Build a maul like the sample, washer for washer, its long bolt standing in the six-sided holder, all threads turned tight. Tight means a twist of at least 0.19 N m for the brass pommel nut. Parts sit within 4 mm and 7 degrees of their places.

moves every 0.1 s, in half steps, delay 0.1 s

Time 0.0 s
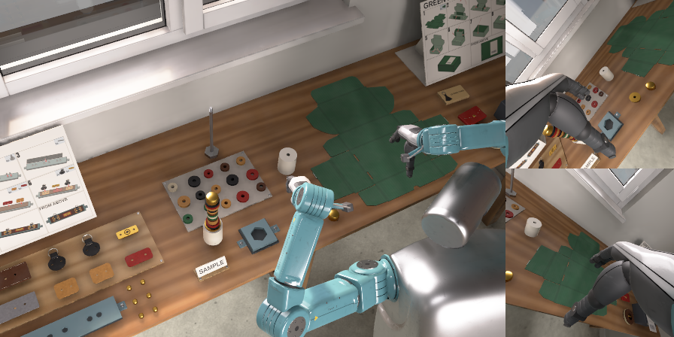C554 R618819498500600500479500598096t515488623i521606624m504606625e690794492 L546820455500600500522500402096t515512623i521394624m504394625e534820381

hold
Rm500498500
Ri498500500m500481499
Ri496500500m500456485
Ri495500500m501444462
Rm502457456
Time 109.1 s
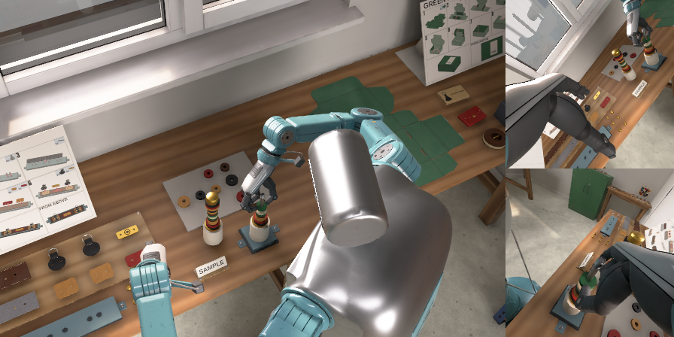C554 R524848472523593472414506450015t517526607i518566608m506545563e596822526 L465799395500600500523500403096t515512623i521394624m504394625e491758303

R500506500
hold
R500500500
Rt500504498i500495499
Rt500501500i500498500
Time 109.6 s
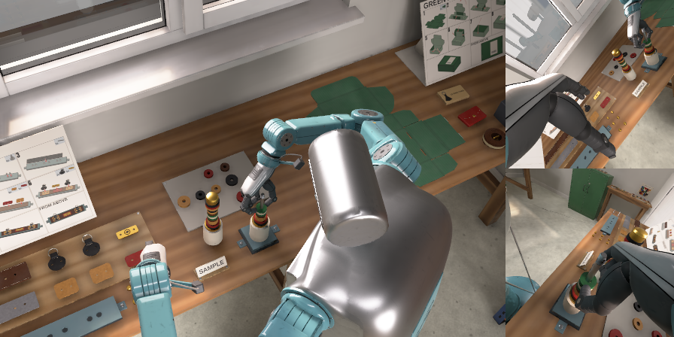C554 R524850472522593472414506450015t517526607i518566608m506545563e597823526 L465799395500600500523500403096t515512623i521394624m504394625e491758303

R497500505t500499500i500501500
R491498518t500498500
R480496535t500497500i500502499
R470504559500504500500t499496500i499504500m500499502
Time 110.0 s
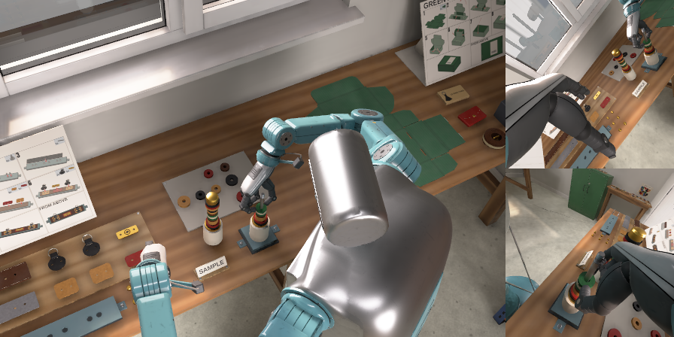C554 R522850474522593472414505450016t517525607i517567608m506545563e596823526 L465799395500600500523500403096t515512623i521394624m504394625e491758303

R461514577499506502500i499505500m500499505
R461528587499510502500m500498507
R462540590499514502500m500499507
R464548591501516503500m500500506
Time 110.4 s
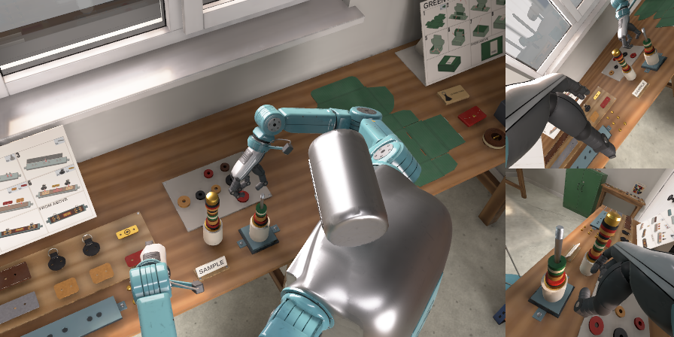C554 R514854491520593470411504455021t516522607i517572608m506543569e594822526 L465799395500600500523500403096t515512623i521394624m504394625e491758303

R464550591501516503500
R464550591501516503500
R464548591501516503500m500500501
R465548589501516503500m500500501
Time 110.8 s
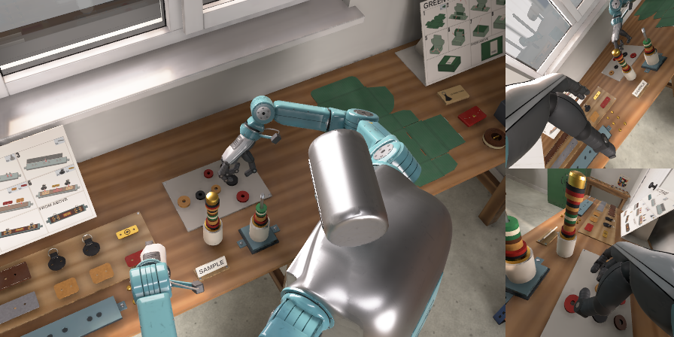C554 R507863507516593467407503464022t516522607i517572608m506544573e592823525 L465799395500600500523500403096t515512623i521394624m504394625e491758303

R465548589501516503500
R465552589502516504500
R467554581502514504500
R479558548501510503500
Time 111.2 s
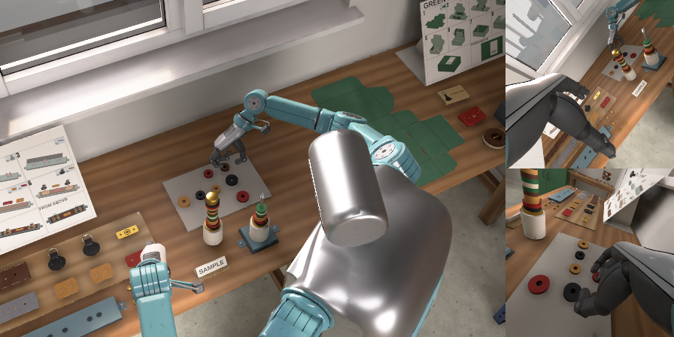C554 R499875528509593465403501476022t516521607i517572608m506544574e579824522 L465799395500600500523500403096t515512623i521394624m504394625e491758303

R491556518
R496546502
R498532499
hold
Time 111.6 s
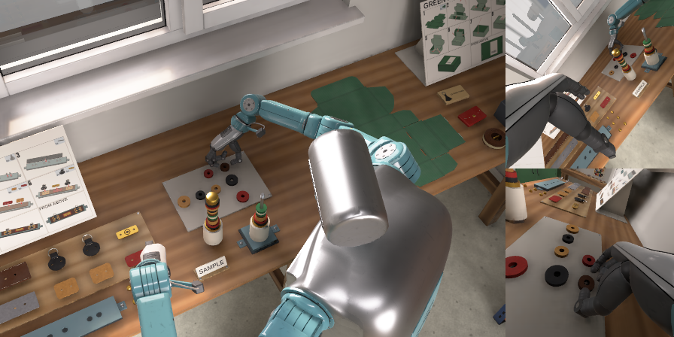C554 R497885533507593464402500479022t516521607i517572608m506544574e574825519 L465799395500600500523500403096t515512623i521394624m504394625e491758303

R500506500
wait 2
Rt500503500i500497500
Rt501505500i501495500
Ri501495500
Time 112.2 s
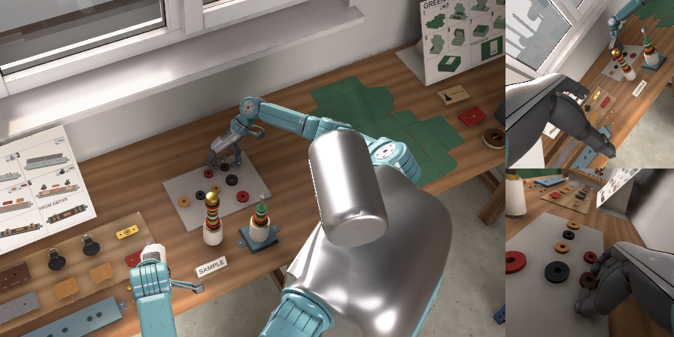C554 R497887532507593465402500479021t517522607i517572608m506544574e573825519 L465799395500600500523500403096t515512623i521394624m504394625e491758303

Ri501495500
Rt500502500i500495500
Rt499498500i500499500
Rt499500499i500498499m500500499
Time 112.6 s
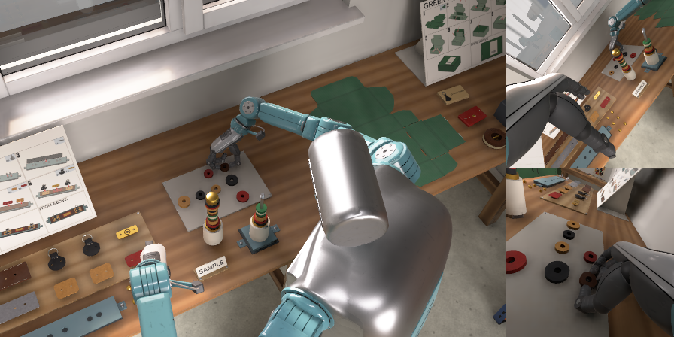C554 R497887533507593465402500479014t518526607i518566608m506544574e573825519 L465799395500600500523500403096t515512623i521394624m504394625e491758303

Rt500502499i501497498m500500497
R500498500t500505498i501495497
R501482498m500500497
R503464495t500503499i500496499m500500497
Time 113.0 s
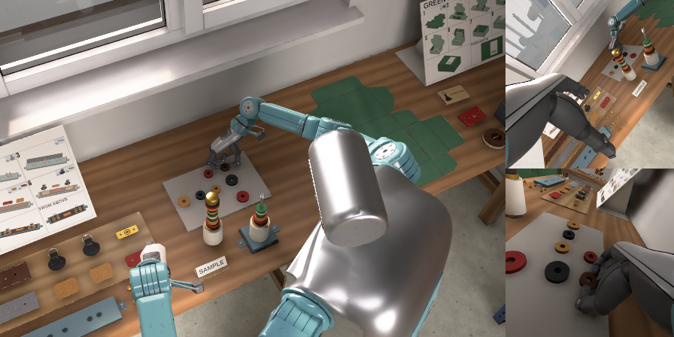C554 R497887532507593465402500479013t517526606i518565607m506544572e573825519 L465799395500600500523500403096t515512623i521394624m504394625e491758303

R508444479500498500500t500501500i500497500m500500497e544492523
R517430459500494500500m500500497
R526426441500492500500t500502499i501496499m500500497
R530428431500490500500i501495498m500500497
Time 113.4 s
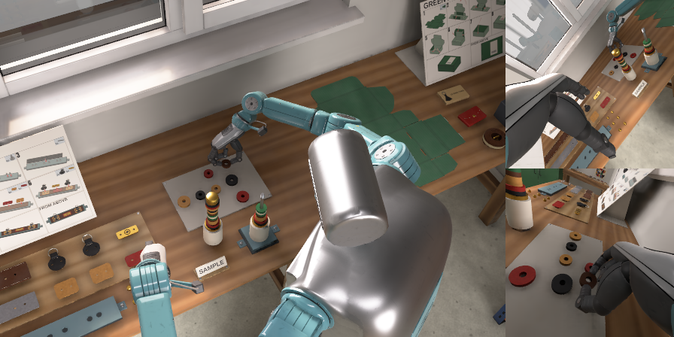C554 R499876528508594466403500477013t517527606i517566608m506544568e581824523 L465799395500600500523500403096t515512623i521394624m504394625e491758303

R531430425498490499500t500503499
R531432425497488501500i501494497m500501498
R531432425497488501500t500504498m500501498
R531430425498490499500i501493497m500501498
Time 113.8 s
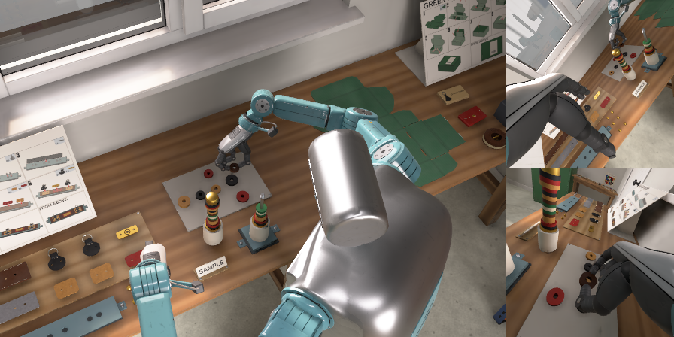C554 R506859511511594467405500469013t517527607i518565608m506544565e594821527 L465799395500600500523500403096t515512623i521394624m504394625e491758303

R531430425498490499500
R531430425498488499500
R530430427498488499500
R530432427498490499500
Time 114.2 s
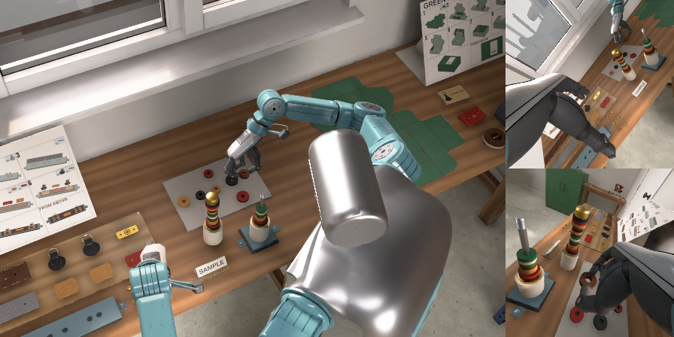C554 R512847497513594467407500463013t517527607i517565608m506545563e597819528 L465799395500600500523500403096t515512623i521394624m504394625e491758303

R531436429499490502500
R528442437499492502500
R521458452
R513474468498498499500
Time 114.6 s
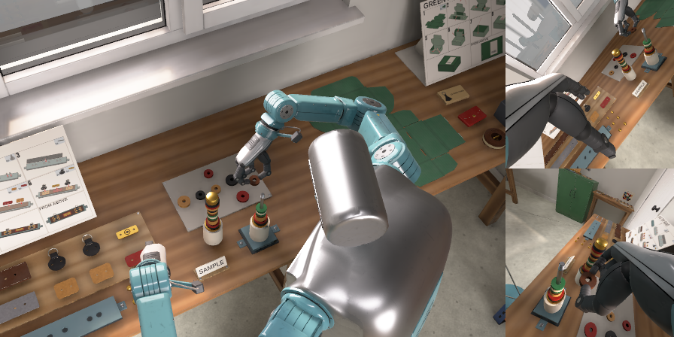C554 R519833483515594468410500457013t517527607i517565608m506545563e596816530 L465799395500600500523500403096t515512623i521394624m504394625e491758303

R507488485
Rt500503498i501494498m500500499
R500500500t500501499i501496499
Rm500500501
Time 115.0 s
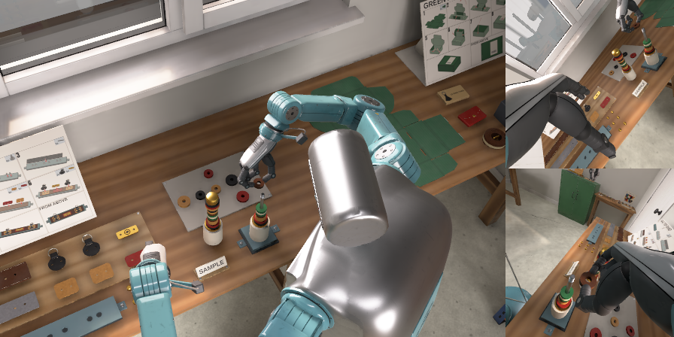C554 R521829478515593468410500456013t517527607i517565608m506545563e595815530 L465799395500600500523500403096t515512623i521394624m504394625e491758303

R499500497m500499503
R506502487
R512504474m500500502
R512506470
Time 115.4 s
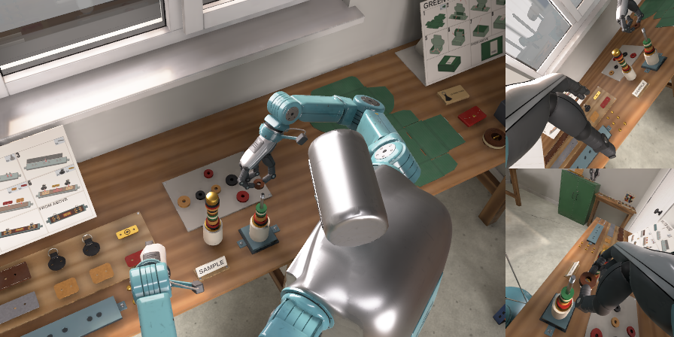C554 R521830477516593468410500456013t517527607i518565608m506544565e595815530 L465799395500600500523500403096t515512623i521394624m504394625e491758303

R511508471
R508514484
R504518493
R500528500
